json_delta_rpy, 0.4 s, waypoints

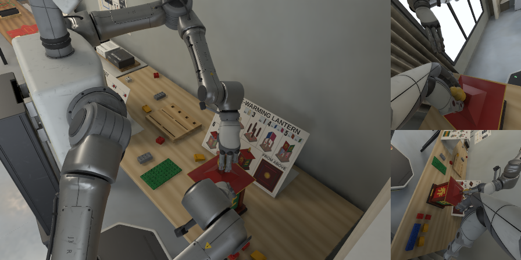R 289 -432 333, 42 -31 -85, 37 92 -15, 104, tips 9 -10 133, 25 112 135, 7 113 135, -11 113 131. L 421 -224 274, 1 1 -100, 50 87 2, 30, tips 15 -26 134, 26 -72 136, 7 -73 135, -10 -43 71. Base. Camera -26 -752 1031, 40 63 -67, 85 -53 1

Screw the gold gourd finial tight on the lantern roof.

{"right": {"position": {"x": -0.4, "y": -0.5, "z": -0.1}, "rotation": {"roll": -0.1, "pitch": 0.0, "yaw": 0.0}, "thumb": {"thumb_x": 0.0, "thumb_y": 0.1, "thumb_z": 0.0}, "index": {"index_x": 0.0, "index_y": -0.1, "index_z": 0.0}}, "left": {"position": {"x": -1.3, "y": 0.8, "z": 1.2}, "rotation": {"roll": -0.4, "pitch": 0.4, "yaw": 7.7}, "grip": 0.25, "thumb": {"thumb_x": 0.4, "thumb_y": -2.2, "thumb_z": -0.5}, "index": {"index_x": 0.0, "index_y": 2.9, "index_z": -0.9}, "middle": {"middle_x": 0.0, "middle_y": 6.7, "middle_z": 0.1}, "ring": {"ring_x": 0.0, "ring_y": -0.2, "ring_z": -0.1}}}
